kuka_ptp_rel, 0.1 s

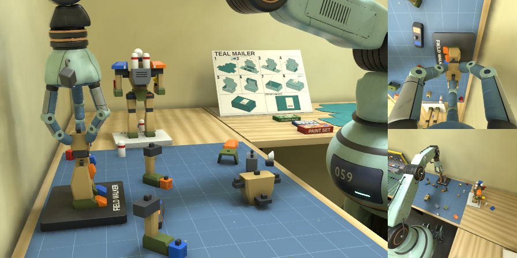R joints 6 57 32 -3 85 39, 655 -80 934, -5 -6 -100, 71 -70 0, 27, tips 0 -18 146, 19 12 146, -20 13 146. Torso joints 236. Base. Camera 776 585 1099, -45 -86 -23, -89 46 0

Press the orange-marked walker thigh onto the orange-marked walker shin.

PTP_REL {A1 -0.05, A2 -0.14, A3 0.37, A4 -0.01, A5 -0.23, A6 0.06}
GRIP(11.6)
